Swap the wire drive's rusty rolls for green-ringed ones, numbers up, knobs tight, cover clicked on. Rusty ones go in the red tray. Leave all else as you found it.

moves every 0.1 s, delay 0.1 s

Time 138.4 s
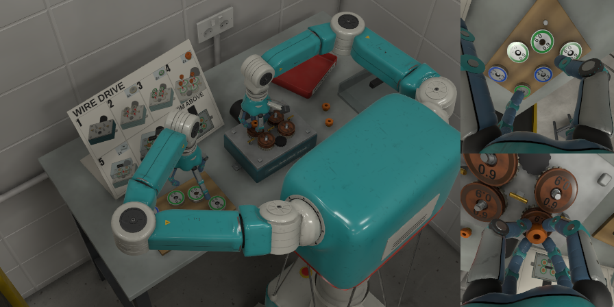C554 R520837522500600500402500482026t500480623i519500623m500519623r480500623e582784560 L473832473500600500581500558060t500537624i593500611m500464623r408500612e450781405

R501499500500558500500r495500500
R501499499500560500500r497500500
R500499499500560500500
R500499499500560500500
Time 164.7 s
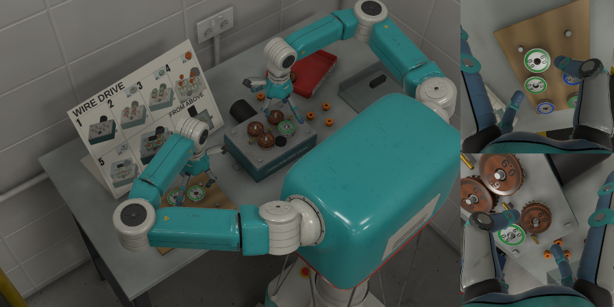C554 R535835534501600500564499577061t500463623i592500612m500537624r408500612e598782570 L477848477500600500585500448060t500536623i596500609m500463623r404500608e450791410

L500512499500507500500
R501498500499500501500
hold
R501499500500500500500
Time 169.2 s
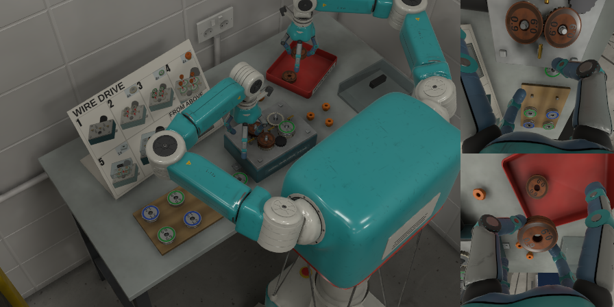C554 R557830594501600500597499476043t500473622i576500622m500529622r424500622e628779578 L512830508500600501598500480056t500535623i596500608m500466623r404500608e463784453

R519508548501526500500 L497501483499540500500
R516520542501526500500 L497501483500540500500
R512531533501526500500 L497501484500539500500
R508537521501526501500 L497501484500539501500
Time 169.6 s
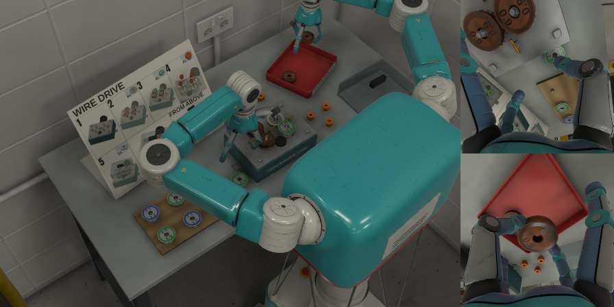C554 R564837613501600500580499441043t500473622i576500622m500529622r424500622e628783578 L510831501500600500570500429058t500536623i596500608m500465623r404500608e460785448

R504536511501525501500 L497501483500539501500
R502528503500520500500 L497502483499540500500
R500517500500513500500 L497504484499540500500
R501507500 L498507486500540500500
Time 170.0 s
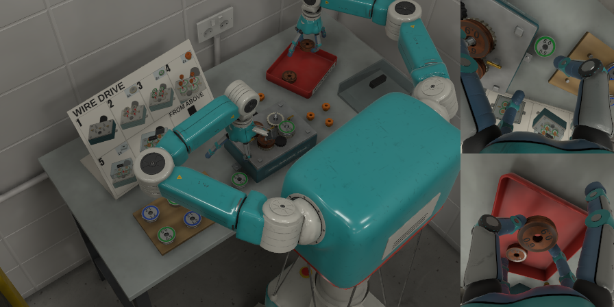C554 R566851618500600500557500418043t500473622i576500622m500529622r424500622e626790578 L508833494500600500519500402058t500536623i596500608m500465623r404500608e457787443

R501501499 L499510489500537500500
L499513493499523500500
R500497499500500500500 L499514497
L501514499500501500500
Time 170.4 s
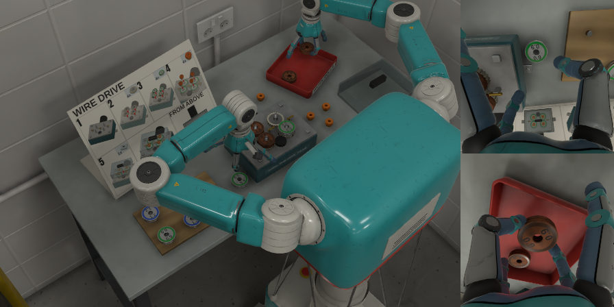C554 R566853618500600500555500416043t500473622i576500622m500529622r424500622e626790578 L507838491500600500477500403058t500536623i596500608m500465623r404500608e456790440

L501511499
L501508498
L500505499
hold
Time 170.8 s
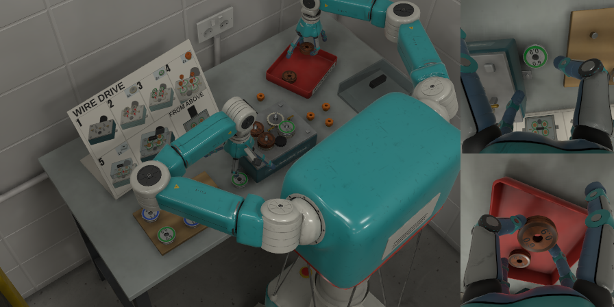C554 R566853618500600500555500416043t500473622i576500622m500529622r424500622e626790578 L507843490500600500476500403058t500536623i596500608m500465623r404500608e456793440

hold
R501498499
hold
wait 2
L500504496499500502500
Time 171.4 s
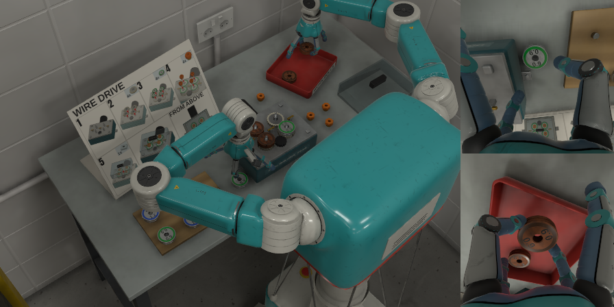C554 R566853618500600500555500416043t500473622i576500622m500529622r424500622e626790578 L507843491500600500477500403058t500536623i596500608m500465623r404500608e456793440

L500509493498500504500
L499514490497500504500
L498517488497500504500
L498519488497500504500
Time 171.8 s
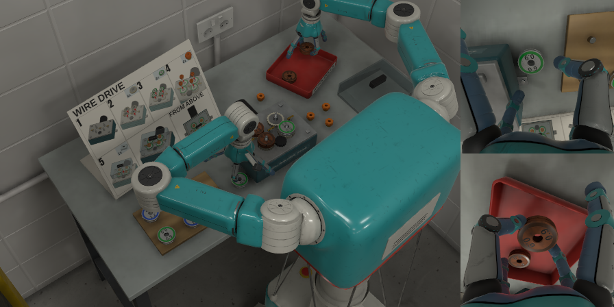C554 R566853618500600500555500416043t500473622i576500622m500529622r424500622e626790578 L507848487496600496477495403058t500536623i596500608m500465623r404500608e456795440

L499520489497500504500
L500521492
L500520495
L500514498
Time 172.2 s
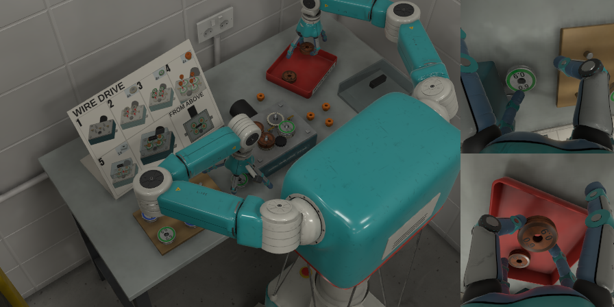C554 R566853618500600500555500416043t500473622i576500622m500529622r424500622e626790578 L506857484491599493477491403058t500536623i596500608m500465623r404500608e457800439

L500507499
hold
hold
hold
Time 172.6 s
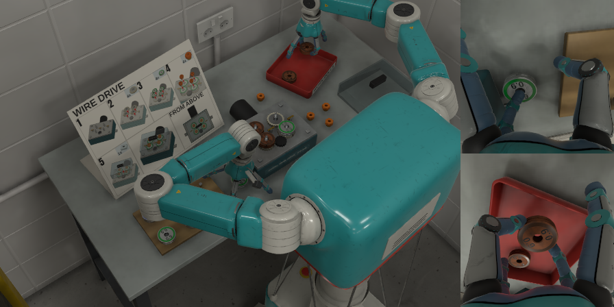C554 R566853618500600500555500416043t500473622i576500622m500529622r424500622e626790578 L506860483491599493477491403058t500536623i596500608m500465623r404500608e457801439

Lm500499500
L500499499
L500499497
L500499495
L499499494
L499499493
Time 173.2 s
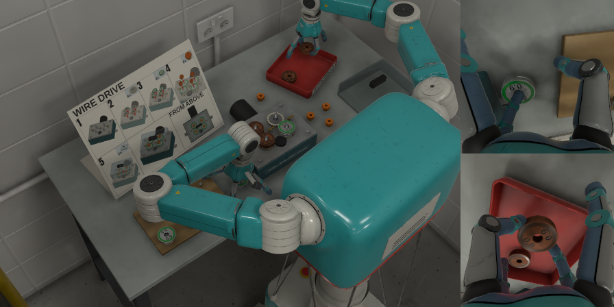C554 R566853618500600500555500416043t500473622i576500622m500529622r424500622e626790578 L505861482491599493477492403059t500536623i596500608m500464623r404500608e456801437

L499499492
L499499492
L499499493m500502500
L500499494
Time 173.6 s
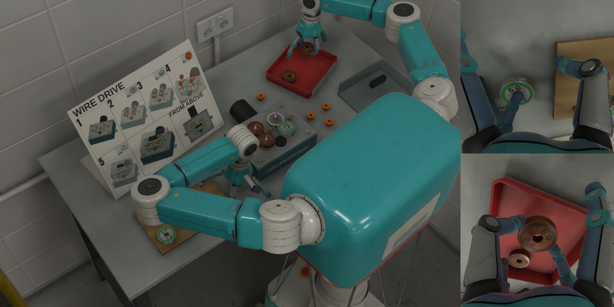C554 R566853618500600500555500416043t500473622i576500622m500529622r424500622e626790578 L505861479491599493477492403060t500536623i596500608m500463623r404500608e455801435

L500499495m500503500
L500498497
L500495498m500503500
L500492500
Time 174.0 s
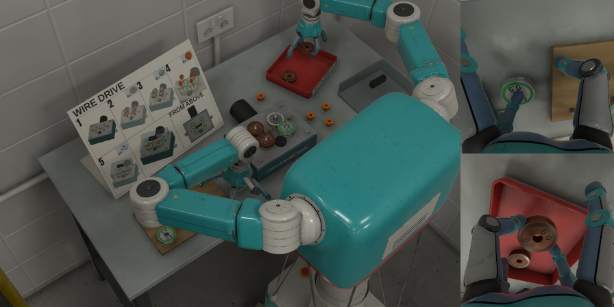C554 R566853618500600500555500416043t500473622i576500622m500529622r424500622e626790578 L504860478491599493477491403059t500536623i596500608m500464623r404500608e455800434

L502491506501500498500
L503491512503500496500m500499500
L504494515504500495500m500499500
L504496515504500496500
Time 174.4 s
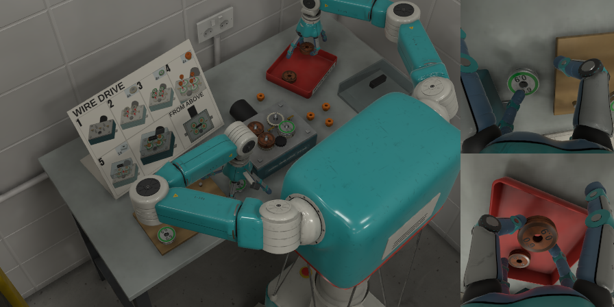C554 R566853618500600500555500416043t500473622i576500622m500529622r424500622e626790578 L506857483496600496477496403058t500536623i596500608m500465623r404500608e455800435

L504498511503500497500
L503499507502500497500
hold
L500499500501500500500
